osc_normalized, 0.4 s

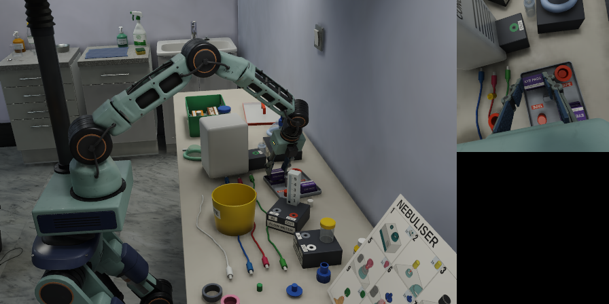R 579 273 60, -12 45 -88, 97 25 -1, 48. Base. Camera 321 -1101 793, 6 90 -43, 100 -8 -2

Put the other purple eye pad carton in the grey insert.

[0.001, -0.002, -0.076, 0.000, 0.000, 0.000, 0.32, 0.000, 0.000, 0.000]
